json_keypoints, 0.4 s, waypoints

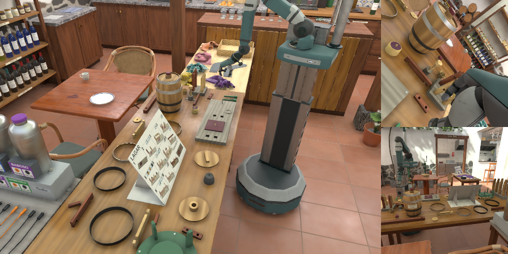R 119 -444 217, -16 -6 -98, 34 -94 0, 25, tips 15 19 124, 15 74 125, 6 44 74. Base. Camera 1783 376 1049, -68 -46 -57, -56 83 0
{"arm": {"points": [138.7, -436.8, 334.9, 111.5, -423.3, 216.7, 126.7, -465.1, 216.7], "thumb": [15.0, 19.4, 124.3], "index": [15.3, 74.0, 125.2], "middle": [6.1, 43.7, 74.4]}, "base": [0.0, 0.0, 0.000]}

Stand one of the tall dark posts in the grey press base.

{"arm": {"points": [155.0, -598.9, 334.7, 128.0, -585.4, 216.4, 142.7, -627.2, 216.6], "thumb": [15.5, 19.8, 124.2], "index": [15.0, 74.6, 125.0], "middle": [6.1, 43.8, 74.5]}, "base": [0.2, 0.0, 0.000]}
